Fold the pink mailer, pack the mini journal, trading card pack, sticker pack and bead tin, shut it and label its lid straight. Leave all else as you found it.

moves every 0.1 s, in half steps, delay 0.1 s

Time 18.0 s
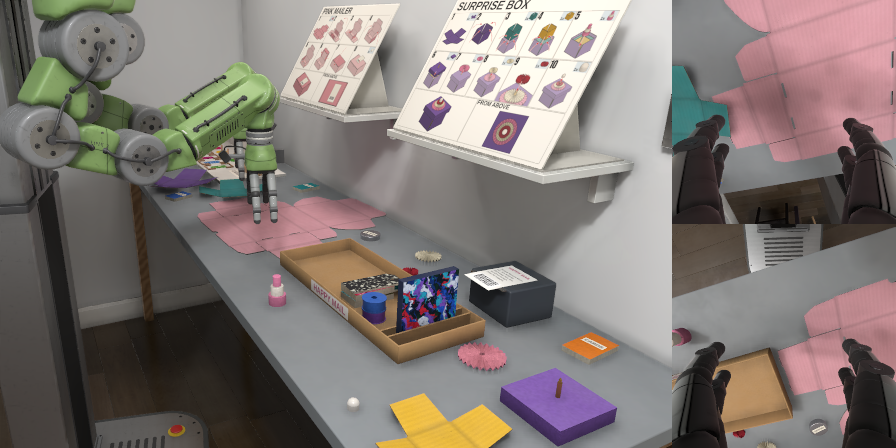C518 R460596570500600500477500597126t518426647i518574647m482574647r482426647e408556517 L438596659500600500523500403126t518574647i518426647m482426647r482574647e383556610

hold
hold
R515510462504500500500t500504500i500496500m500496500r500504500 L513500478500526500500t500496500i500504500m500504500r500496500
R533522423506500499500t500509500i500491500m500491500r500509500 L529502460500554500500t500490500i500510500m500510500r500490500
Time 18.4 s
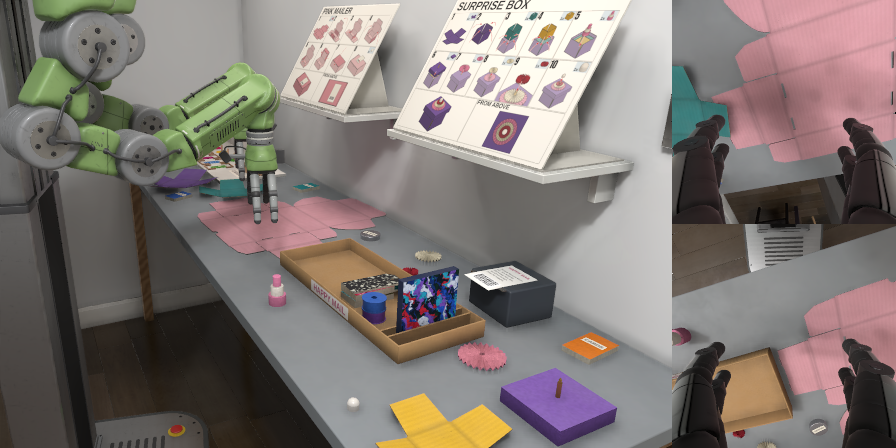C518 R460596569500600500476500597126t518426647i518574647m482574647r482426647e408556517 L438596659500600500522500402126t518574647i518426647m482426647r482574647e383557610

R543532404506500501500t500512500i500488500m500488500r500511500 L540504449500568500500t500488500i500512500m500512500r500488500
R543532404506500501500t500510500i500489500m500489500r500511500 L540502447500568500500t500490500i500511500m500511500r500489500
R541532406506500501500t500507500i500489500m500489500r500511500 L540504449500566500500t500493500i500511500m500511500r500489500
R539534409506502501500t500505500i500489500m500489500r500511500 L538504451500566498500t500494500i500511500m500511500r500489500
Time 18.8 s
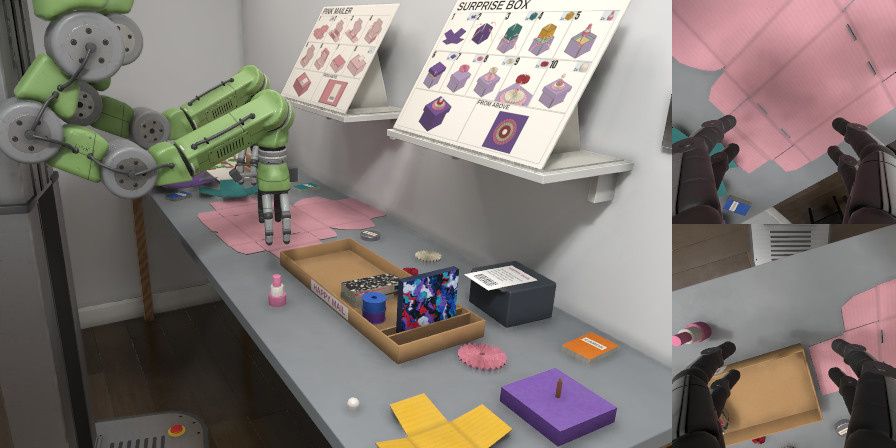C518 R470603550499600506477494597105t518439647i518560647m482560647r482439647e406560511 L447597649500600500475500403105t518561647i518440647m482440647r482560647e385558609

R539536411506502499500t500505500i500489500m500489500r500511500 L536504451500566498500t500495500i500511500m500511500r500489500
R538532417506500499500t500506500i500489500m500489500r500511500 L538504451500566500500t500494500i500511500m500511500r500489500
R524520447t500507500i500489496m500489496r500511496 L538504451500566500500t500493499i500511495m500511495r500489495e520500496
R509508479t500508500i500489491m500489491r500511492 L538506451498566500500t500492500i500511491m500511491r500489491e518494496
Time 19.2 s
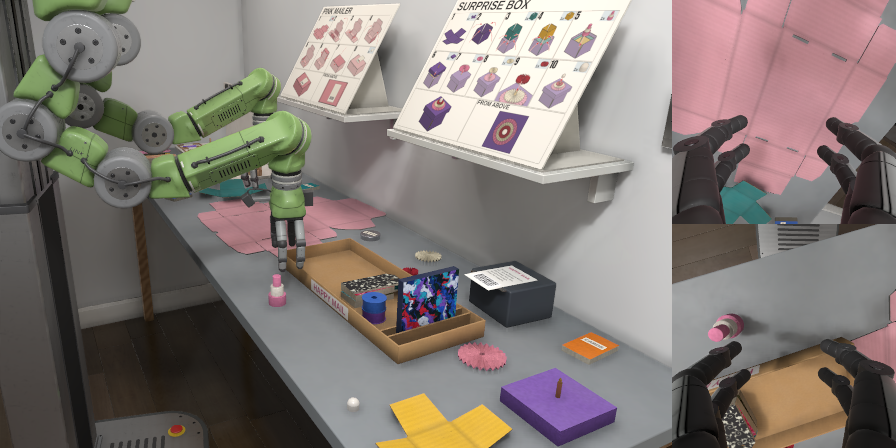C518 R478610533498599511477489597085t518446647i518547647m482547647r482453647e406563508 L455598639500600501433500426084t518553647i518453647m482453647r482547647e388560609

Rt500509499i500488485m500488485r500512486 L538504451498566498500t500491499i500512485m500512485r500488485e520496496
Rt500509496i500489487m500489487r500511487 L536504451498566498500t500491496i500512488m500512488r500488488e522498495
Rt500509492i500496493m500496493r500504493 L536506451500566500500t500491492i500504493m500504493r500496493e523496493
Rt500509489i500496497m500496497r500503496 L538506451500566500500t500491489i500504497m500504497r500496497e525496493
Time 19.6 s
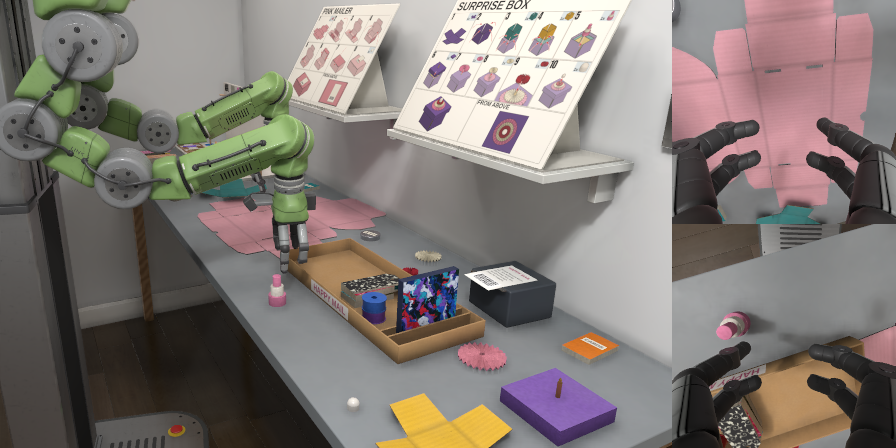C518 R479610532498599510477490597058t518457645i518532632m482532632r482468633e406563508 L464600629500600500406500466057t518542644i518469632m482469632r482531632e392559608

Rt500512487r500502498 L538508451500566500500t500489488
Rt500512495i500494497m500494497r500507497 L538506451500566498500t500489496i500507497m500507497r500493497
Rt500498502i500499500m500499500r500502500 L536508451498566498500t500503502i500501500m500501500r500499500
Rt500498499 L536508451498566500500t500502499
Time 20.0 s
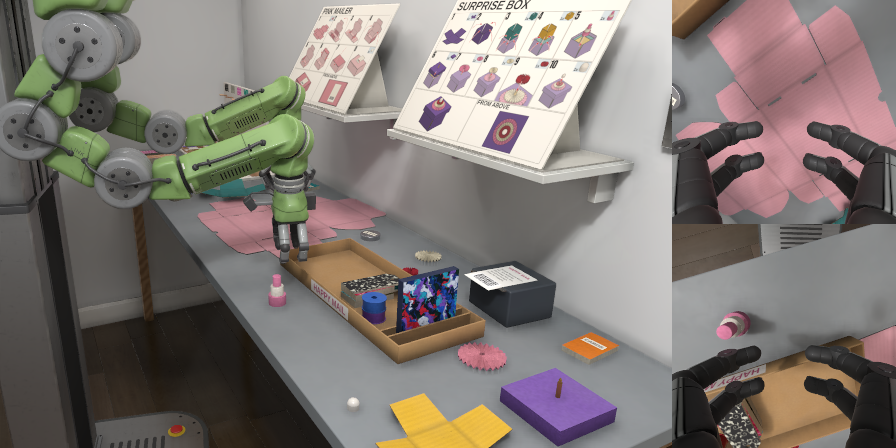C518 R479611532498599510477490597041t518471633i518528630m482528630r482472630e406563508 L472602619500600501401500513040t518529634i518473630m482473630r482527630e398560606

Rt500499496 L537510453500566500500t500500496
Rt500504495 L537510453500566498500t500496495
Rt500505498i500492497m500492497r500508497 L537512453500566498500t500494498i500509497m500509497r500491497
Rt500500499i500501500m500501500r500499500 L537512453500568498500t500500499i500499500m500499500r500501500
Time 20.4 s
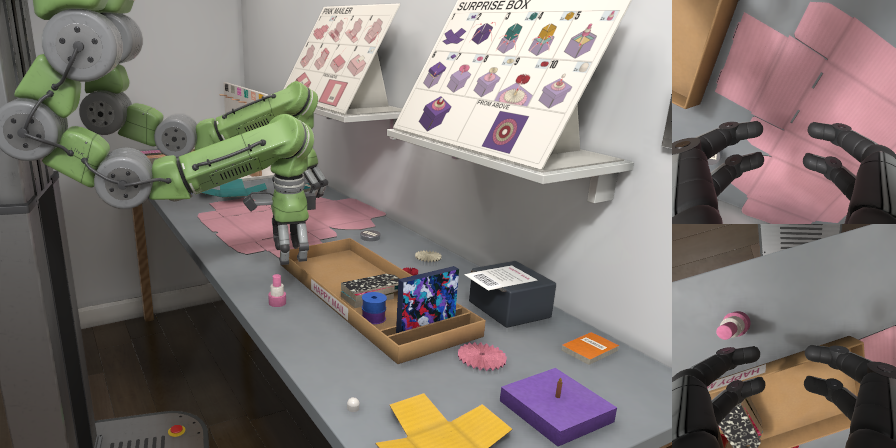C518 R479610532498599510477490597043t518470631i518529631m482529631r482472631e406563508 L480604609500600501418500558042t518530631i518471631m482471631r482528631e405562604

Rt500501500i500501500m500501500 L535514455500568500500t500500499i500498500m500498500r500502500
Rt500499500 L533516456498566500500
L533520456498566500500
L531518460500562498500t500500501
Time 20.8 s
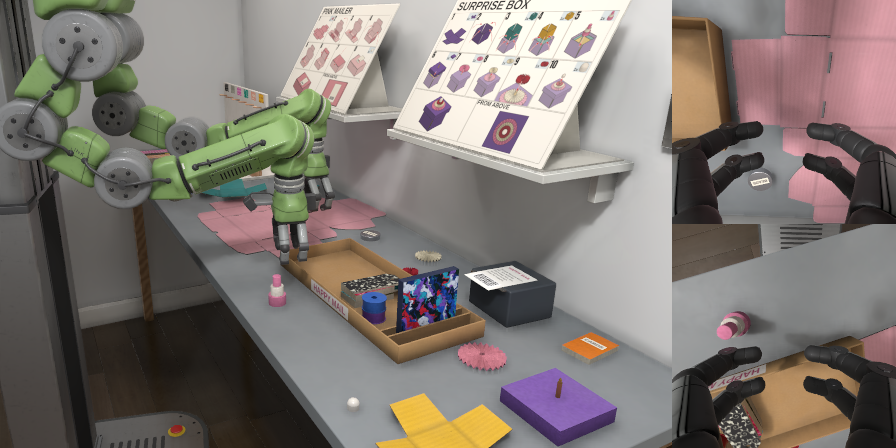C518 R479610532498599510477490597041t518471631i518528630m482528630r482471631e406563508 L488608600499600500455500589042t518529630i518471630m482471630r482529630e413563601

Re502498500 L519510475500540498500e519514492
hold
hold
hold
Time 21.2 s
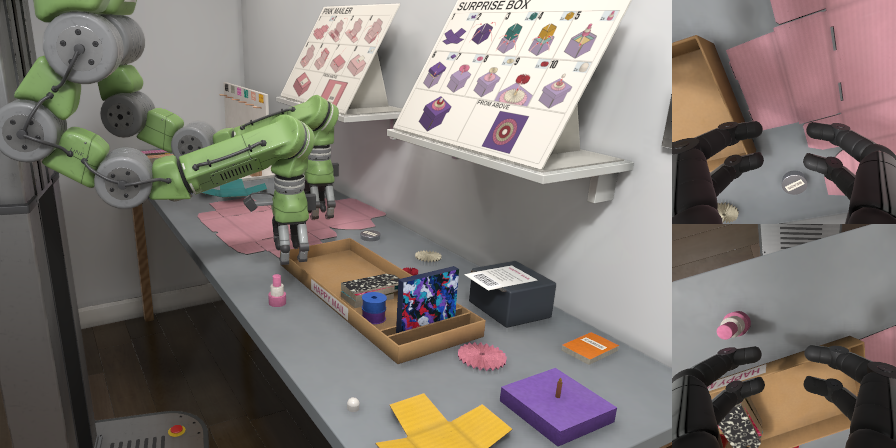C518 R479611532498599510477490597042t518471631i518528630m482528630r482471631e406563508 L492610595500600500477500597042t518529631i518471630m482471630r482529630e417565599

hold
L498500500
L498500500
L496500500
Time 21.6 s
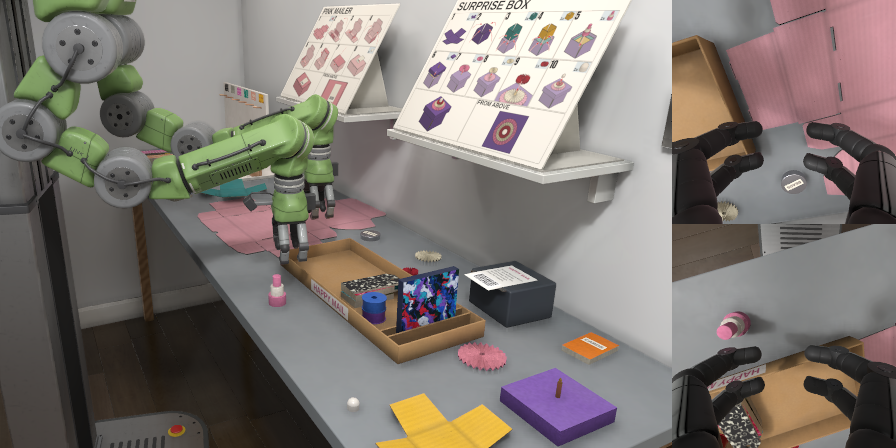C518 R479610532498599510477490597042t518471631i518528630m482528630r482471631e406563508 L492610595500600500477500597042t518529631i518471630m482471630r482529630e417565599

hold
hold
hold
B497502503
B488508514
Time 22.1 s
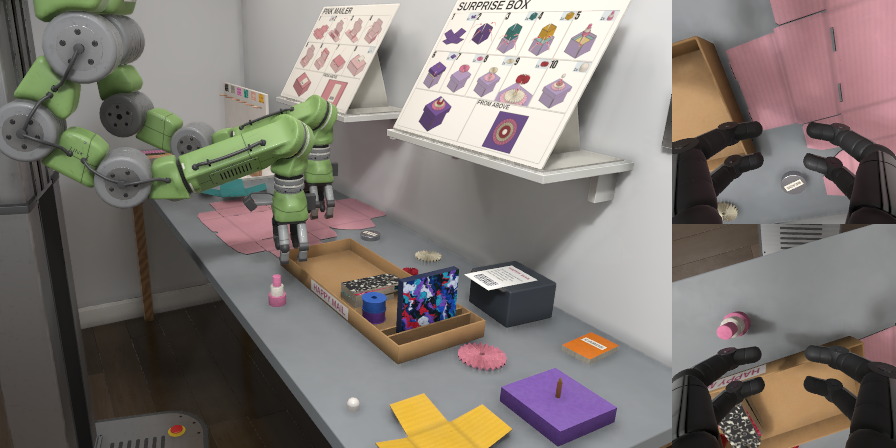C518 R479610532498599510477490597042t518471631i518528630m482528630r482471631e406563508 L492610595500600500477500597042t518529631i518471630m482471630r482529630e417565599

B476517528
B464525542
B455530551
B450533557
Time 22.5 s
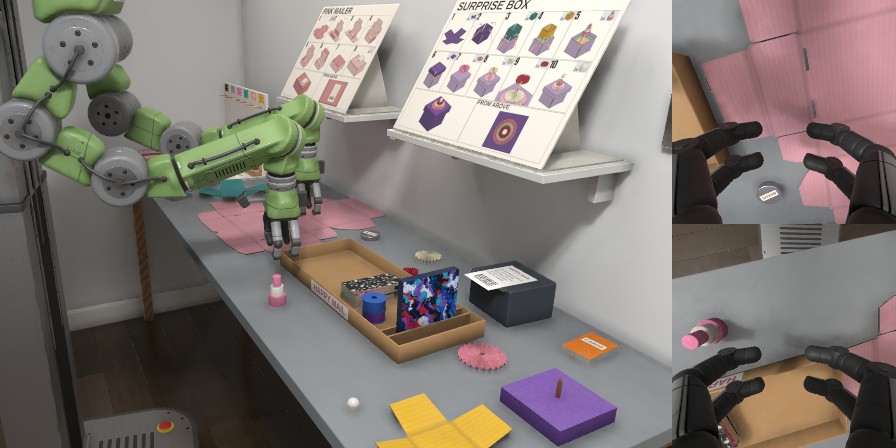C518 R471611543497599510470489595042t518471631i518528630m482528630r482471631e399563514 L479610607499600501470499595042t518529631i518471630m482471630r482529630e403566606

B450533557
B454530553
B462525544
B473518532
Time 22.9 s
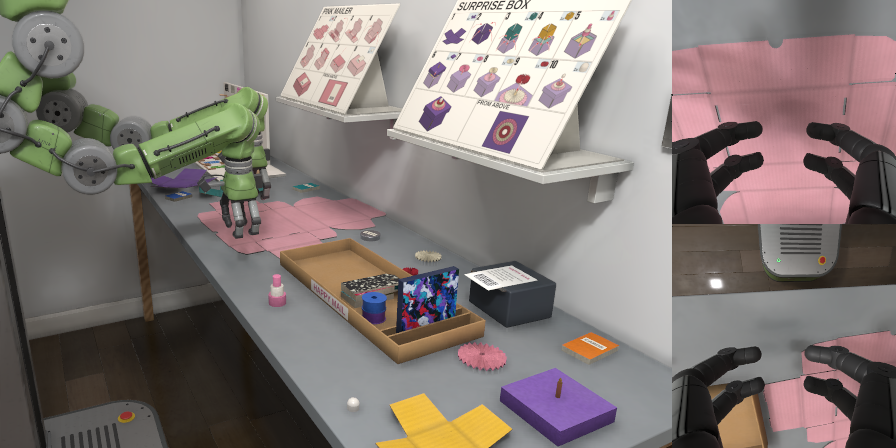C518 R445610569496600509455490589042t518471631i518528630m482528630r482471631e381563528 L443609634501600500455500589042t518529631i518471630m482471630r482529630e370565619

B486510517
hold
hold
hold
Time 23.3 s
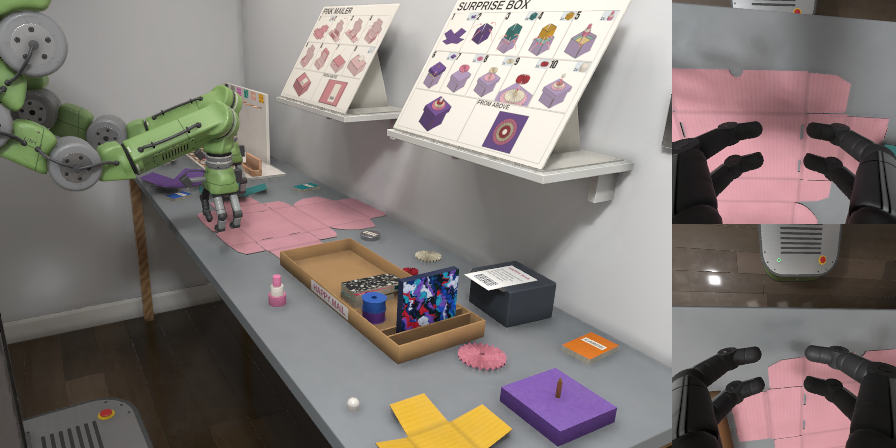C518 R435610577496600509450490586042t518471631i518528630m482528630r482471631e374563532 L429609641501600500450500586042t518529631i518471630m482471630r482529630e357565623

hold
hold
hold
hold
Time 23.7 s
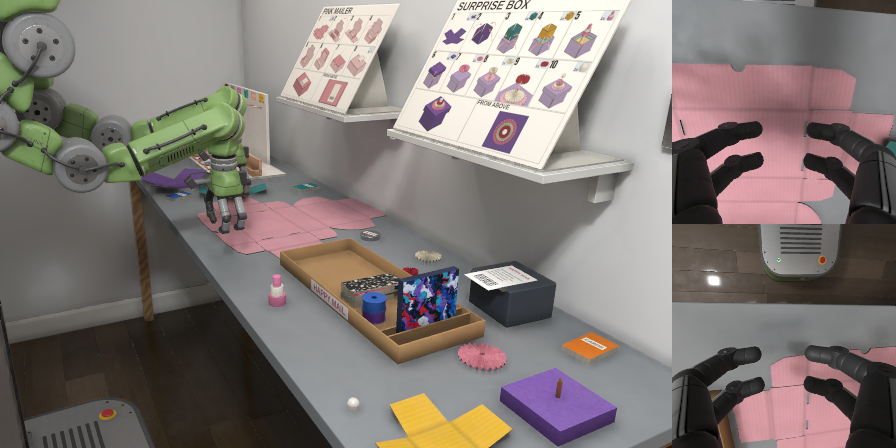C518 R437611576495599509450490586042t518471631i518528630m482528630r482471631e374563532 L431610641500600500450500586042t518529631i518471630m482471630r482529630e358565623

hold
hold
R492526499506500503500 L534526502
R482550498513500508500 L565550504
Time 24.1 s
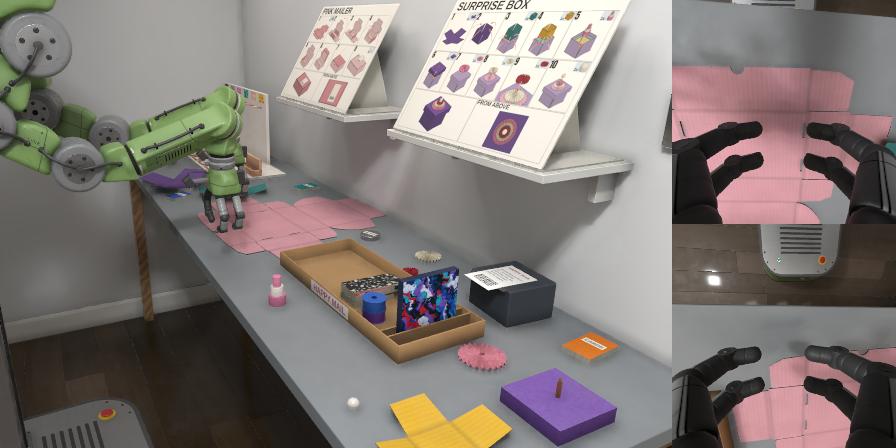C518 R436610577495599509450490586042t518471631i518528630m482528630r482471631e374563532 L430610641500600500450500586042t518529631i518471630m482471630r482529630e357565623

R479562496517500510500 L579562506
R484558498517498510500 L575560507
R488538497 L555552505
R494512499504500501500 L532544502
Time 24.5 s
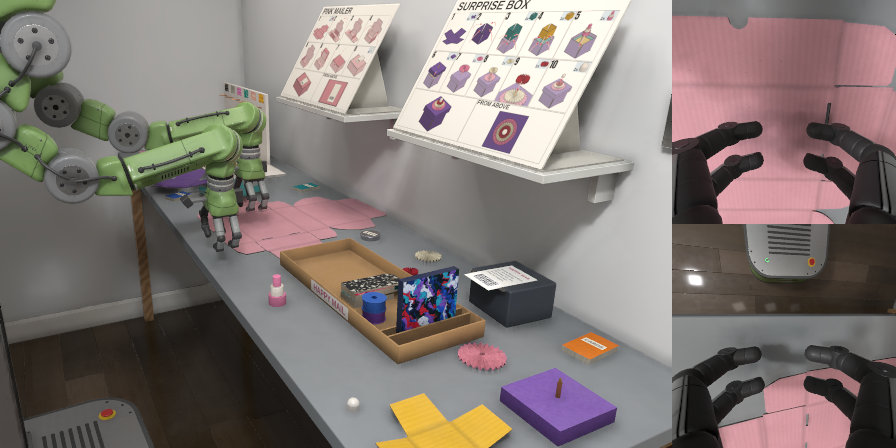C518 R433622576488597519451478584042t518471631i518528630m482528630r482471631e371569530 L445622642499600500450500586042t518529631i518471630m482471630r482529630e370563625

L514540500
L504534500
L500520498500498498500
L496518499i500500501m500500501r500500501
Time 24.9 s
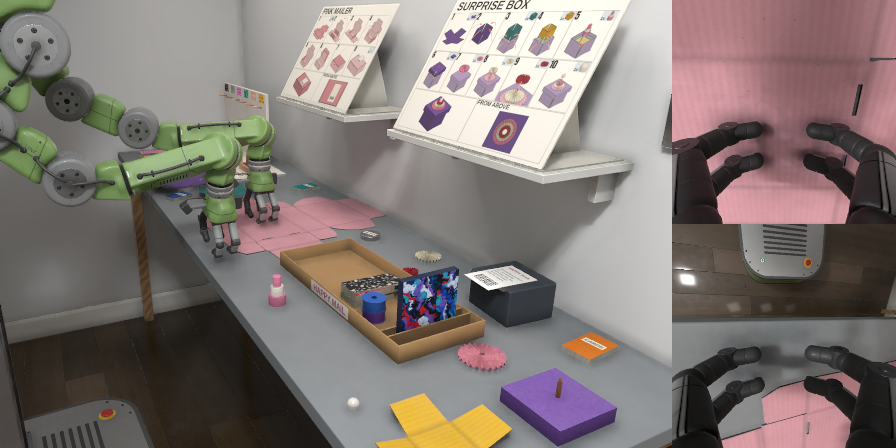C518 R432624576488597521451476583042t518471631i518528630m482528630r482471631e370569530 L450629643500600500450500586042t518529630i518471629m482471629r482529630e375561626

Lm500499502
Li500499502r500500502
Lt500499501
hold
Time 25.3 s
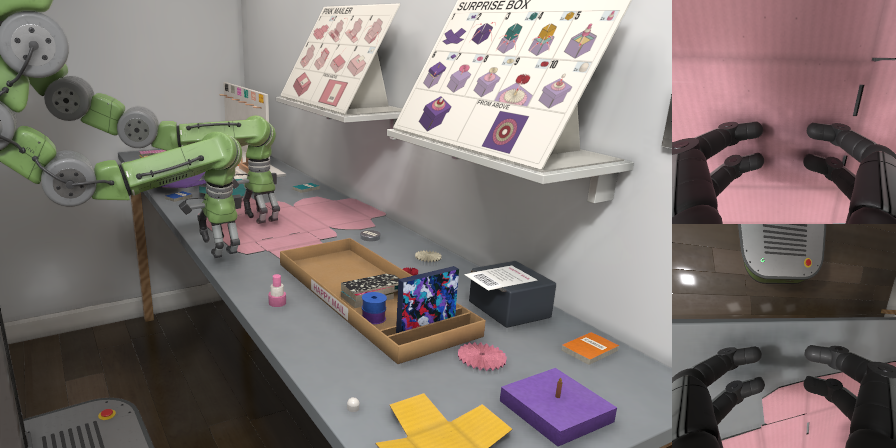C518 R432624576488597521451476584042t518471631i518528630m482528630r482471631e371569530 L450629643500600500449500586042t518529630i518472629m482472629r482529630e375560626

L485518494i500499502r500500502
R500500502 L470518488i500499503m500499503
R500500502 L455520481t500500501
L447520476t500500502i500498503
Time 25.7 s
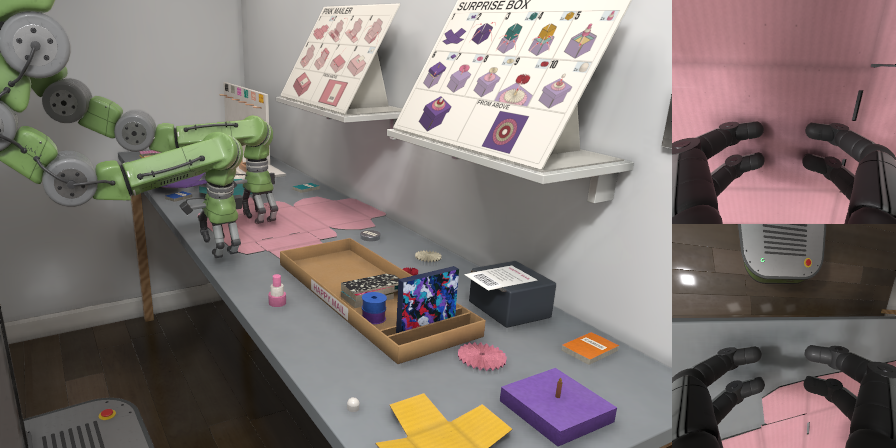C518 R432624577488597521451476584042t518471631i518528630m482528630r482471631e371569530 L448629642501600500449500586040t518528630i518472630m482472630r482528630e373562625

L443522477t500501502i500497503m500498503r500502503
L445522479m500497502
L447524478r500503502
L447526478i500496503m500497502
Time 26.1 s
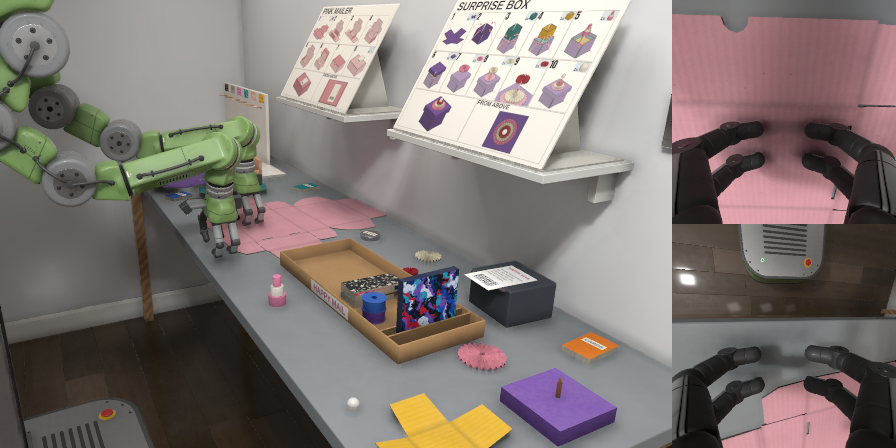C518 R432624576488597521451476584042t518471631i518528630m482528630r482471631e371569530 L440629638502600500449501586039t518527631i518472630m482472631r482527631e364568623

L445526479t500502502m500497502r500504502
L443526479t500503502
L451528482
Li500496503
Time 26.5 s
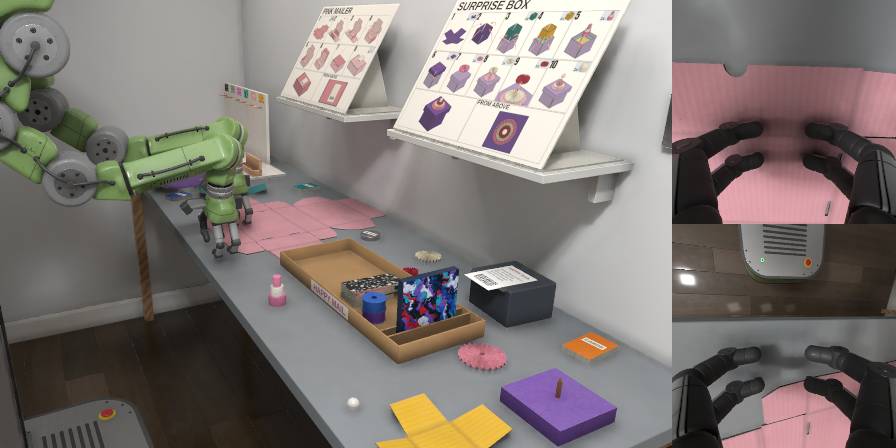C518 R432624576488597521451476584042t518471631i518528630m482528630r482471631e371569530 L432629634502600500449501586040t518528631i518472630m482471631r482528631e356572620

L483528496r500504502
L492528501t500503502
L494528501
Li500495503m500497502
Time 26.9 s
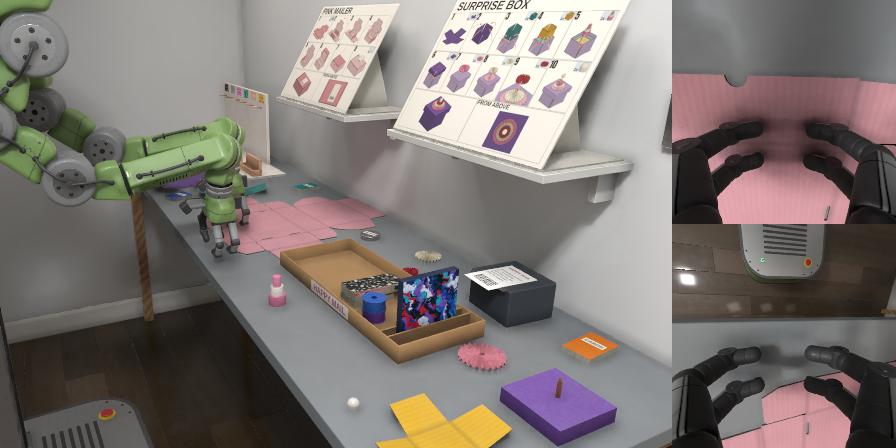C518 R432624576488597521451476584042t518471631i518528630m482528630r482471631e371569530 L431629633501600500449501586040t518528631i518472630m482471630r482529630e355573620

Lt500503501
hold
Lt500504502
hold
Li500494504
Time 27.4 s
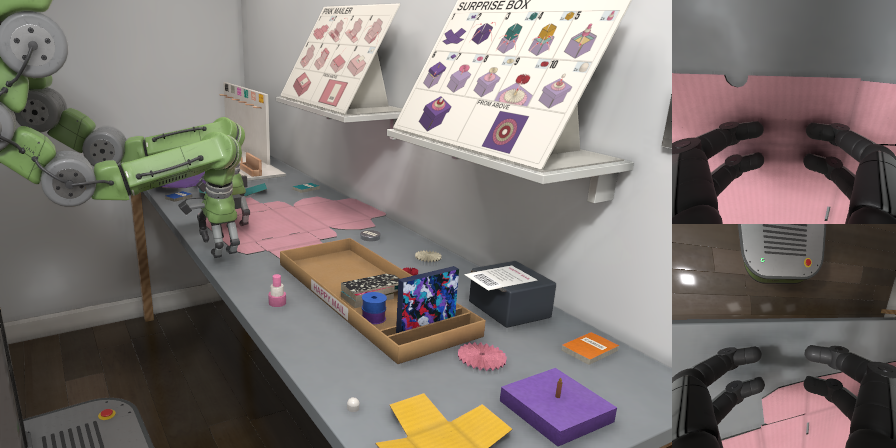C518 R432624576488597521451476584042t518471631i518528630m482528630r482471631e371569530 L431629633501600500449501586041t518529630i518472630m482471630r482529630e355573620

R502502504 Lm500496502
L494526503
Li500493504
hold
Lm500496503
L494522503t500507503i500490504m500493503r500507504
L498498500t500513508i500481511m500485510r500514511
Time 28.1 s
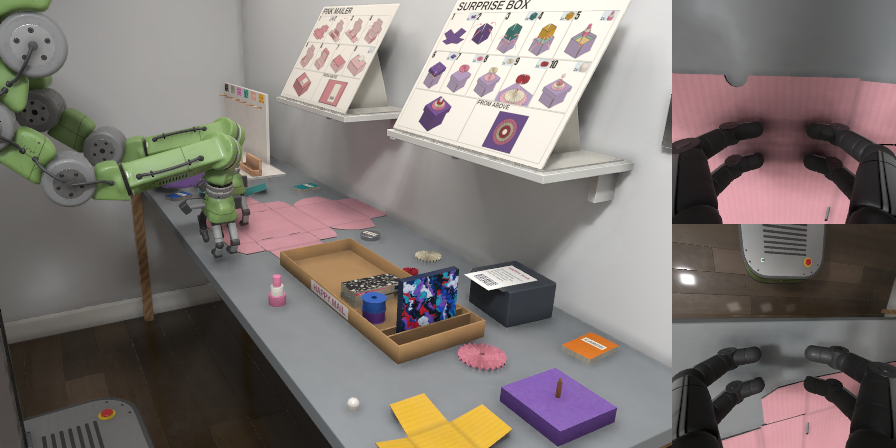C518 R432624576488597521451476584042t518471631i518528630m482528630r482471631e371569530 L431629633501600500449500586041t518529630i518472630m482471630r482529630e355573620

L504474501t501519514i500473517m500477517r500523518
L526472511t501517514i500479516m500481516r500519516
L543482523t500505508i500486509m500489509r500514510
L552490530t499499504i500505502m500504502r500505505
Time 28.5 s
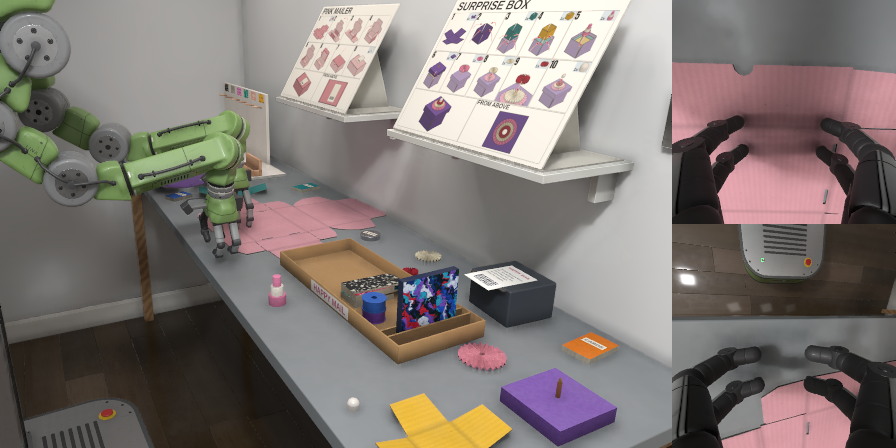C518 R433624577488597521451476584042t518471631i518528630m482528630r482471631e371570530 L435625635500600500449500586086t519549645i518446647m482449647r482549647e358570620

L554490532t499495500i500510499m500507499r500499502
L552490530m500507498r500493498
L546494527i500505499r500492497
L530502518
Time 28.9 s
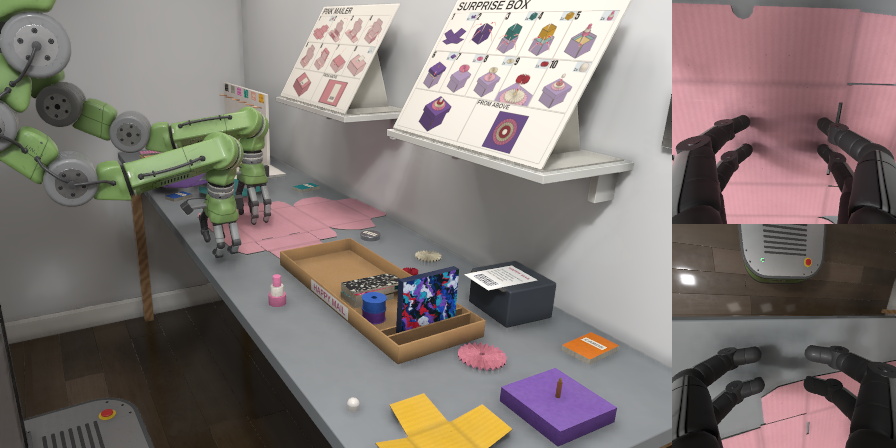C518 R433624577488597521451476584042t518471631i518528630m482528630r482471631e371569530 L446623642499600500449500586073t518544647i518455647m482455647r482548649e370563624

L515512510r500498498
L504520503
L496520499
L479520493
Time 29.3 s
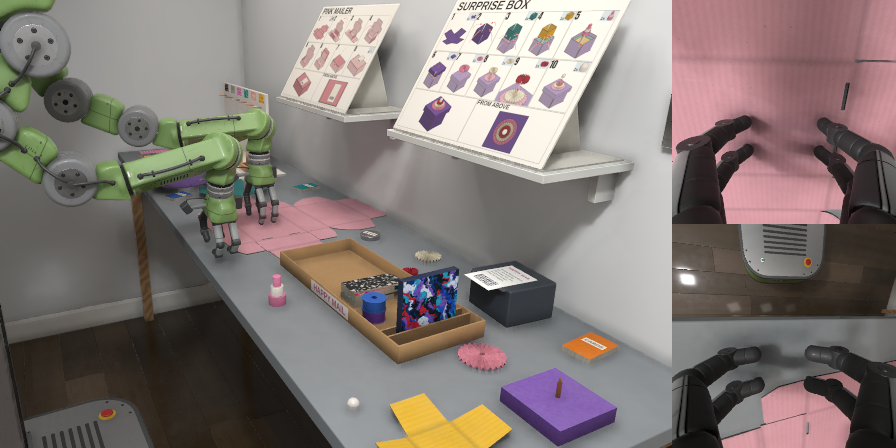C518 R432624577488597521451476584042t518471631i518528630m482528630r482471631e371569530 L450625644500600500449500586072t518544647i518456646m482456646r482545646e375560626

L462520485
L451520480
L447518478
R498498500 L445518479m500500501r500499501e456536485
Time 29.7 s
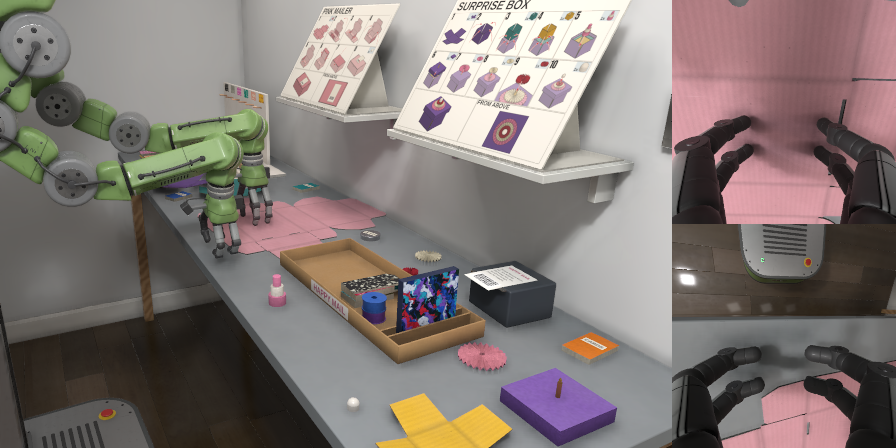C518 R433624577488597521451476584042t518471631i518528630m482528630r482471631e371569530 L445625641501600500449501586073t518544646i518455646m482456646r482544646e369563625

L447518478i500501501e458534485
L449518478t501500500i500502501e458530487
L449520478r500500501e458526487
L447520478
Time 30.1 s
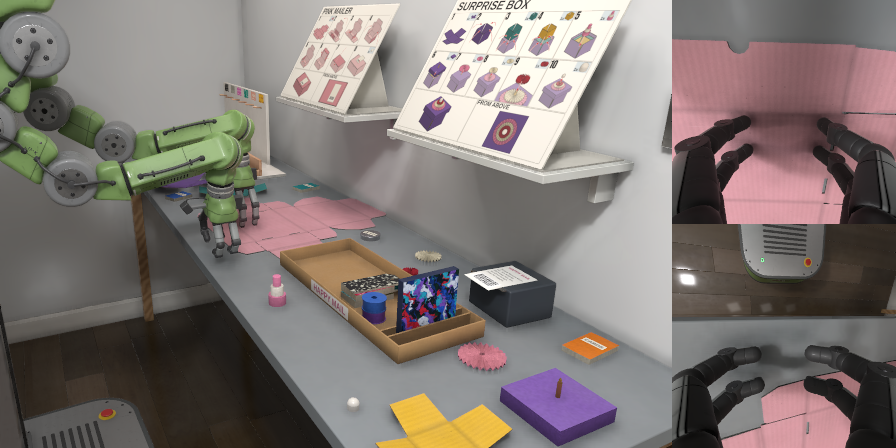C518 R432624577488597521451476584042t518471631i518528630m482528630r482471631e371569530 L436625637502600500449501586073t518544646i518455646m482455647r482543646e361569622

L449520480m500501500
L462520487i500502501
L479520493r500501501
L492520499
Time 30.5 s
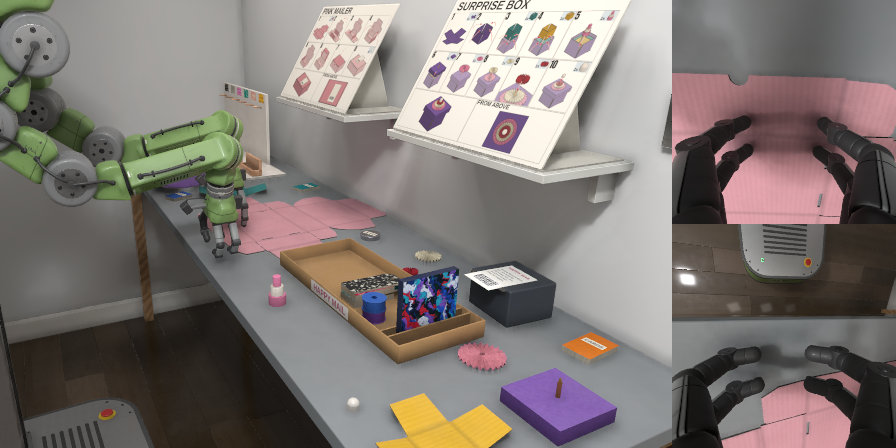C518 R432624577488597521451476584042t518471631i518528630m482528630r482471631e371569530 L430625634502600500449501586072t519544646i518455646m482456647r482543646e354573620

L498520502r500502502
Lt499500500i500502501
hold
L496520502
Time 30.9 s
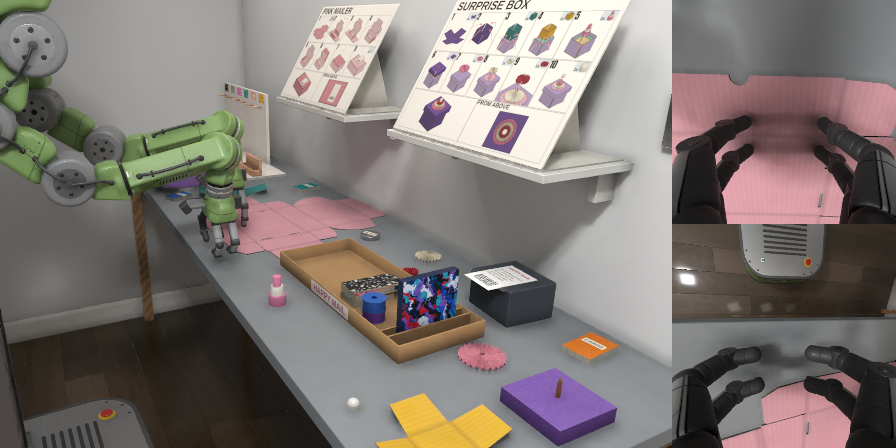C518 R432624576488597521451476584042t518471631i518528630m482528630r482471631e371569530 L430625634501600500449500586072t519544646i518456647m482456647r482544647e355572620

hold
R500498502 L494516501t500497496i500504496m500503496r500498498
R500484502 L496496499t500495493i500505493m500505493r500496495
R509472505 L502474504t500495493r500495494
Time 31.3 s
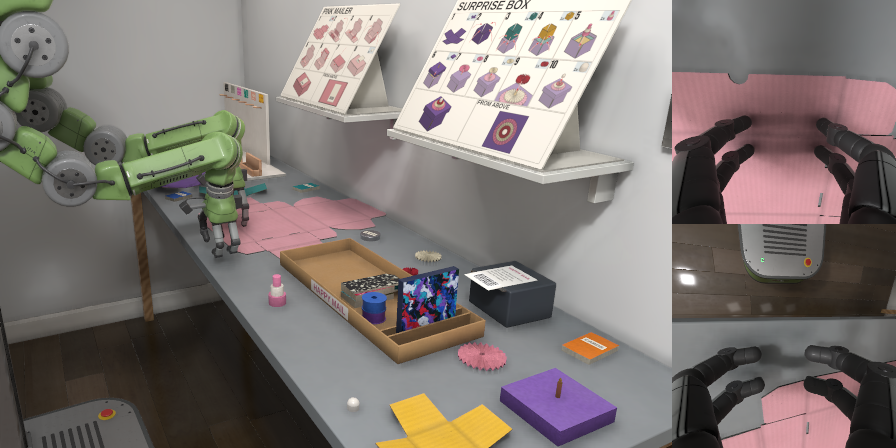C518 R432623577488597521451476584042t518471631i518528630m482528630r482471631e371569530 L431625635500600501449500586068t518542644i518458645m482458645r482545646e356572620

R541478523501500494500 L518466528501500492500t500496494i500503494m500503494r500495493
R580492543502500486500 L527480557502502486500t500497500i500502500m500502500r500497500
R599502554502502482500 L535496572504502483500t500493500i500512498m500512498r500488499
R606504560504502481500 L538498578504502483500t500500499i500501498m500501498r500498497
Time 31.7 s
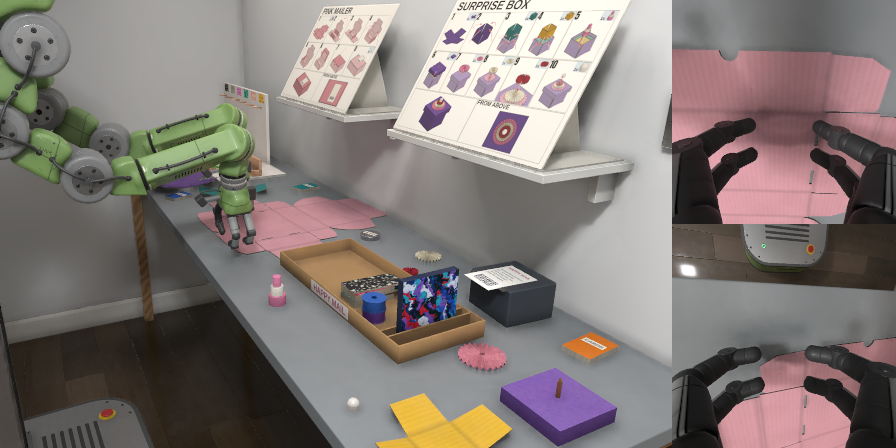C518 R444620583493597522449478583042t518471631i518528630m482528630r482471631e378569533 L435621642506600501450502586058t518537639i518463639m482463639r482539641e357570622

R606504558504502481500 L538498576504500481500t500498501i500507498m500507498r500492497
R606502558504502479500 L538498576504500481500t500505501i500495499m500495499r500505498
R604502556504502479500 L535498574506500481500t500502499r500504499
R604502558504500479500 L536496576506500481500m500495500
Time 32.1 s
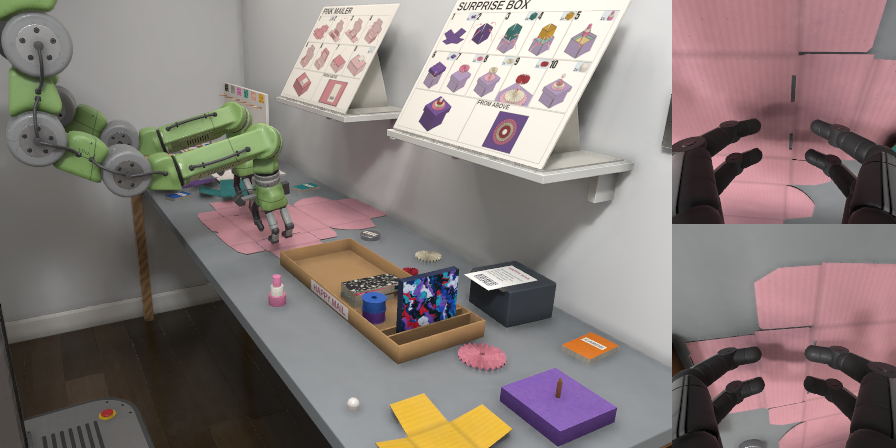C518 R466621595506597523448483584042t518471631i518528630m482528630r482471631e393568542 L444621659518598504451506587053t518536640i518467637m482467638r482533638e360569629

R604502558504500479500 L536498576504502481500
R602502556504502479500 L537498574504502481500
R590504547504502481500 L532502565504500483500i500499500
R571508540504502483500 L524506551504500485500
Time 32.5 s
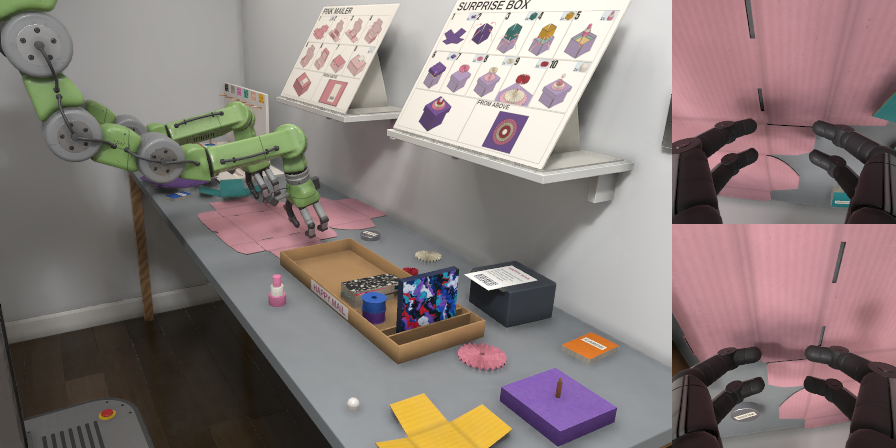C518 R488622607518595525447488584042t518471631i518528630m482528630r482471631e408563552 L452620675530595506452509587057t518537637i518464637m482464637r482537637e363567636

R543514525 L514512531
R519520510 L505516511501500496500
R504524501 L502520502
R500522498 L500522498
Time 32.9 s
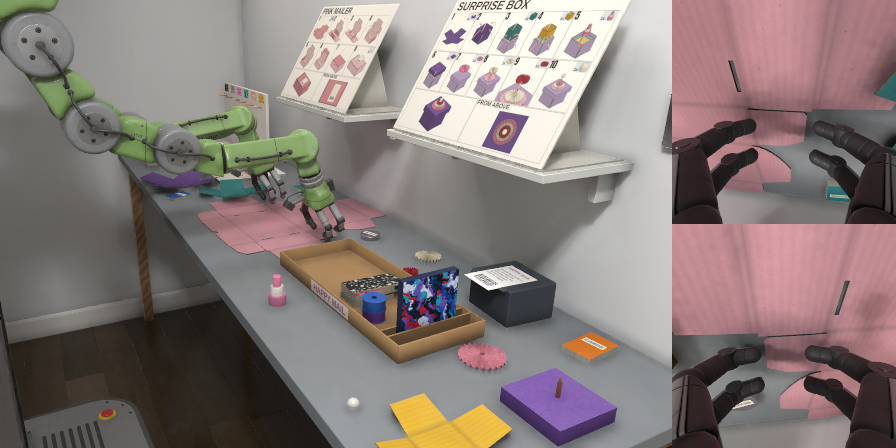C518 R497626612523594526446490584042t518471631i518528630m482528630r482471631e415560556 L455624681534594507453511588057t518537637i518463637m482463637r482537637e365566639

R492512497 L491514495
R483506490 L482508488
R466506482t500500501 L465508480
R452506474 L452508472
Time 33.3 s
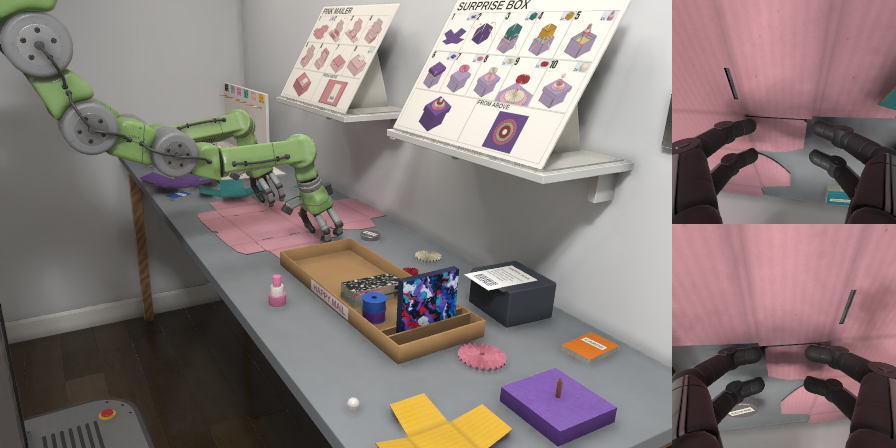C518 R495627611524594526446490584041t518471630i518528630m482528630r482471631e414561556 L454625680535593508453510588057t518536637i518463637m482463637r482537637e364567638

R444506469 L444506467t501502501
R442506467 L441506465
R442506467 L442506467t501502502
R444506469t500498502 L444508467
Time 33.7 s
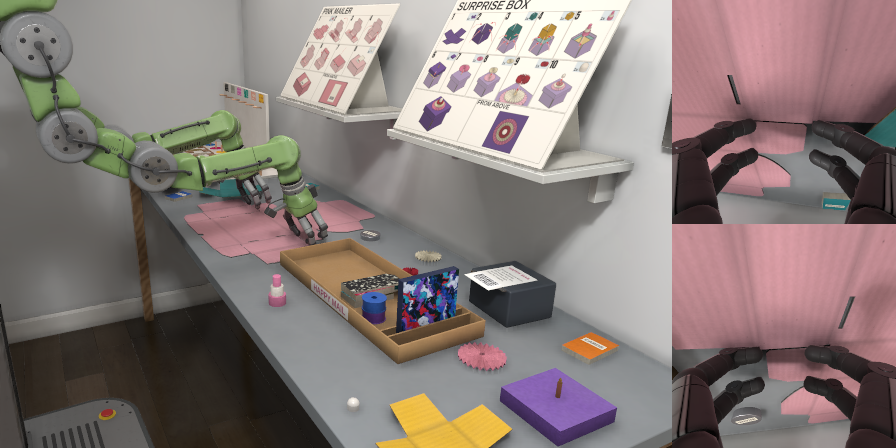C518 R485627605524593526446490584040t518472630i518528630m482528630r482471631e404568550 L443625674535593508453510588057t519536637i518463637m482463637r482537637e354574633

R444506469 L444508467
R446506470e452508472 L448508468e470516486
R463506480 L463508478t500503501e470520486
R483506492
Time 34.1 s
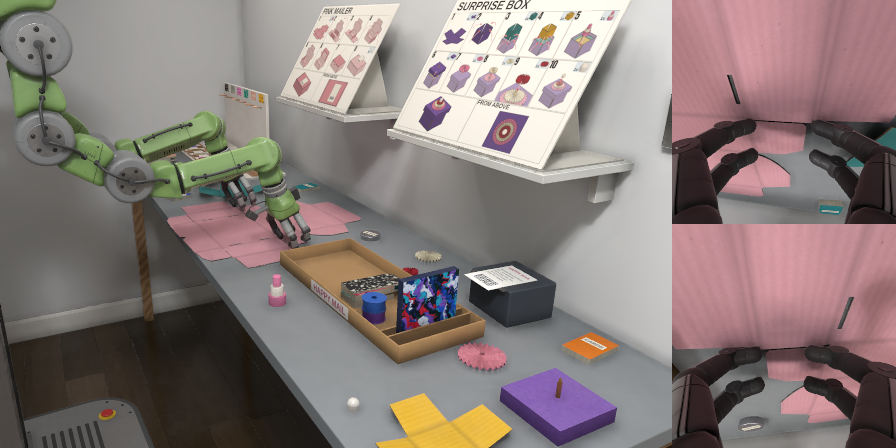C518 R474627599524593526446490584041t518471631i518528630m482528630r482471631e394572544 L433625668535593508453510588057t519536637i518463637m482463637r482537637e345578628

Lt500503501
hold
R496504499 L498504498t500500499i500503496m500502496r500497496
R496488499 L498488496t500496494i500505493m500504493r500495493
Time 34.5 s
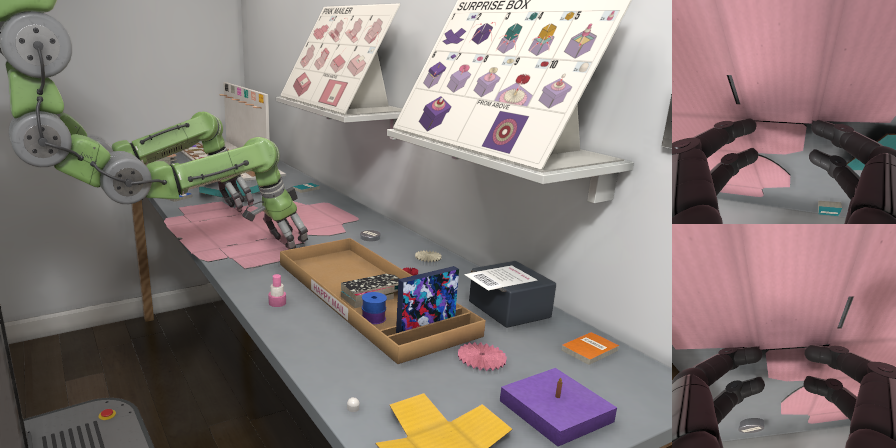C518 R474627598524594526446490584041t518471631i518528630m482528630r482471631e392572543 L432625667534594508453510588056t519536637i518463637m482463637r482537637e343580627

R491472495t500498501 L497472490498500500500m500504494
R467472480501500508500t500499500 L495474456497500510500i500504497m500505497r500496497
R435486462498498516500t500501499 L492494414495498523500t500499498i500503499m500504499r500497499
R420498453496498521500 L491508392494498531500t500499500
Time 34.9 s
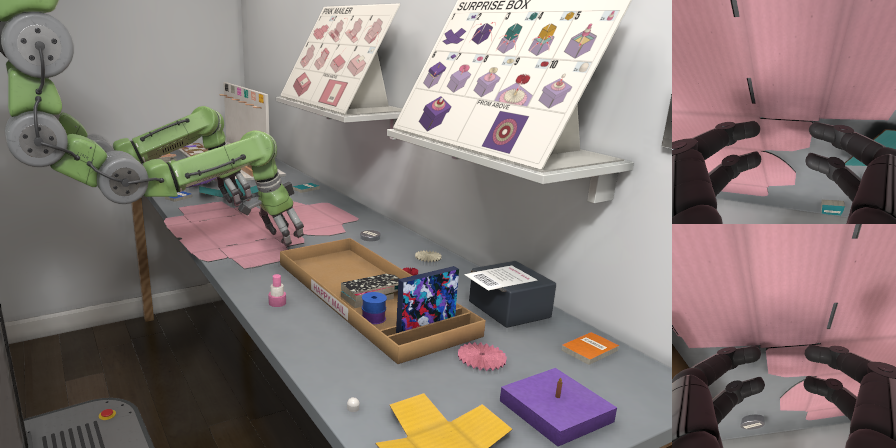C518 R469623596520594526447488584043t518470632i518528630m482528630r482471631e391572542 L432622661530595506452509587047t519532631i518469631m482469631r482531631e344579626

R418500452496498521500e458494473 L493508392494498531500t500498500e523490487
R420502453496500521500 L494510398494500531500t500500502i500503499m500503499r500497499
R420502453497500523500 L495514406494500531500t500497500i500508498m500508497r500492498
R418502456497498523500 L495520428495500523500t500501500i500501500m500500499r500499500
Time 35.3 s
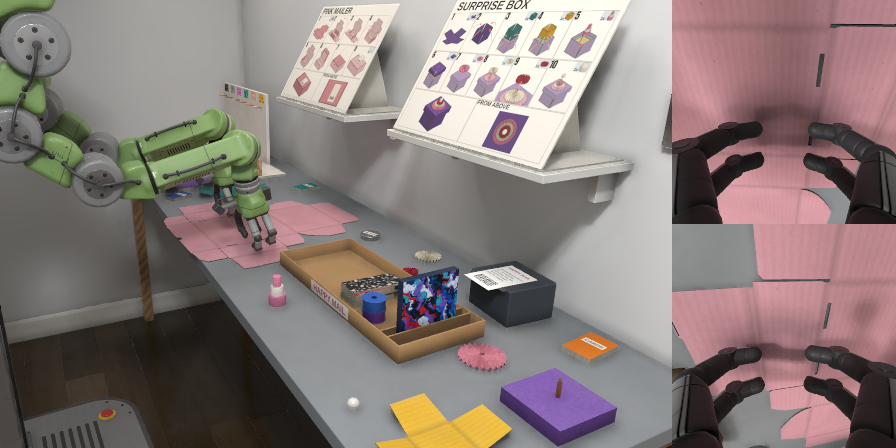C518 R452623586506597524448483584042t518471631i518528630m482528630r482471631e381571536 L430624639508600503450502587043t519531632i518472630m482472630r482528630e350576621

R418502454495498523500 L496524454496498513500t500497498i500504499m500503499r500496499
R416502454494498521500 L495530478t500499499i500496501m500496501r500504501
R422500457496498521500 L497530492
R448500472 L496520500
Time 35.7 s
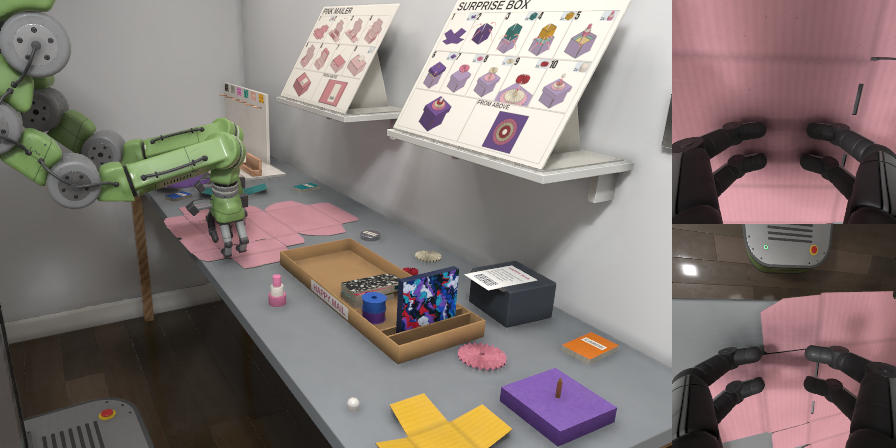C518 R435624576492597522450477584041t518471631i518528630m482528630r482471631e372571530 L429629631500600501449499586038t519529630i518475629m482474629r482526629e354575618

R481502490499500506500 L496518500i500496502m500496502r500504502
Lt500500502i500495503m500496503r500505502
Li500494503m500495503
Lt500501503r500506503
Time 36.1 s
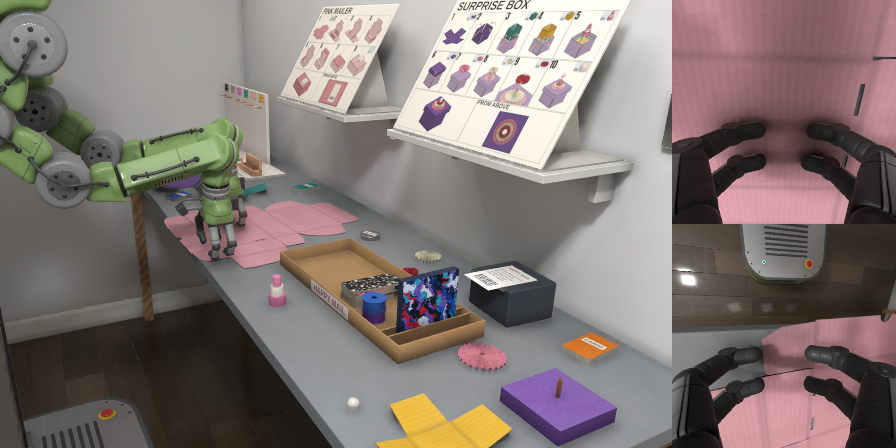C518 R431624574488597521451476584041t518471631i518528630m482528630r482471631e369570529 L429629631500600501449500586038t519529629i518474628m482474629r482526629e354575619

Li500493504m500494504r500506503
R500500500 Li500493504m500493504r500506503
R500500498 Lt499501503i500493504m500493504r500506503
Li500492504m500492504r500506503
R500500500 Li500492504
Lt500502503i500492504m500492504r500506503
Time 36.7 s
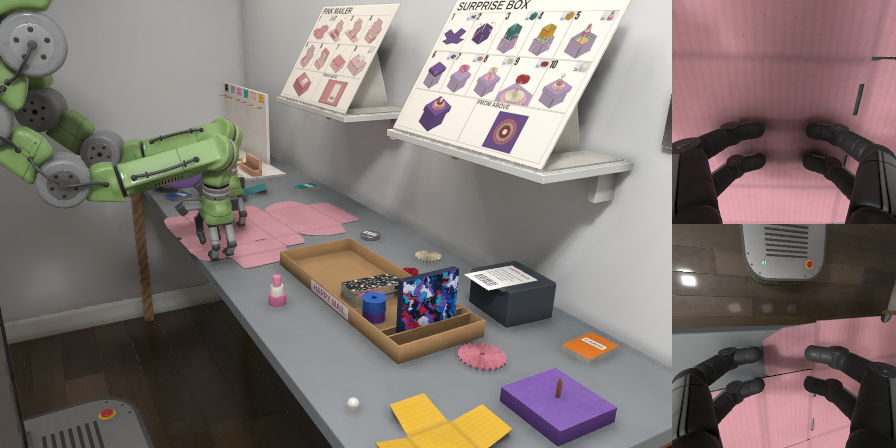C518 R431624573488597521451476584041t518471631i518528630m482528630r482471631e369570529 L429629631500600501449500586039t518528630i518473630m482473630r482528630e354575619

Li500491504m500492504r500506504
R500510502 L498526498m500491504
R500528502 L496538499r500506503
R499532506 L496544499t500503502
R496518517 Lt500503503i500491505m500491504
